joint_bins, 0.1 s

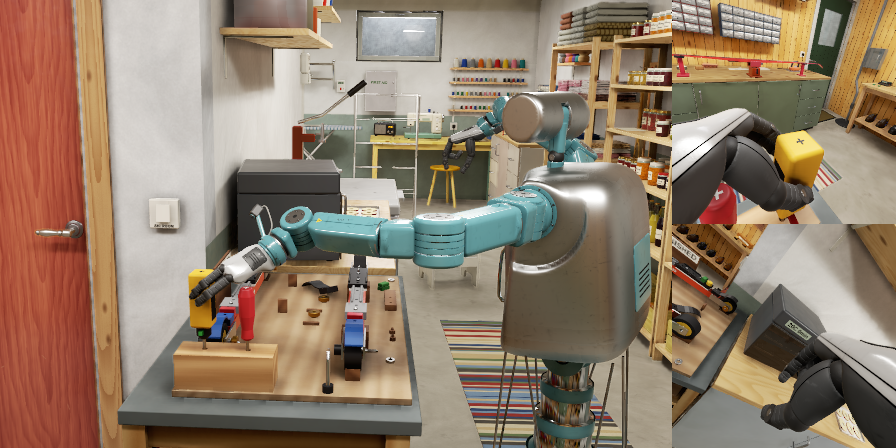R joints 121 75 -76 119 89 -78 31, 459 -308 1217, 17 5 -98, 95 26 18, 21, tips 15 22 125, 15 72 126, 6 44 74. L joints 102 86 -97 84 33 -65 137, 504 732 1079, 70 26 -66, 32 -95 -4, 46, tips 19 -13 125, 23 -75 126, 6 -74 126. Torso joints 302. Base. Camera -410 1676 1495, 54 -82 -21, -84 -55 1

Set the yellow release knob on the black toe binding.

128 128 128 128 128 128 128 57 128 128 128 128 128 128 128 128 128 128 128 128 128 128 128 128 163 127 127 128 128 128 128 128 128 128 128 128 128 128
